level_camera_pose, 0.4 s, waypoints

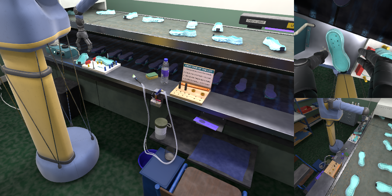R -630 693 1948, 0 100 -1, 96 0 -28, 88, tips 0 -56 177, 15 55 178, -15 55 178. Base. Camera 1562, 0 55 83, 100 -1 0
R343673737500600499596500472088t500500500i500500500m500500500 B500500500

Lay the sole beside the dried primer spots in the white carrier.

R335680741500600499600500501088
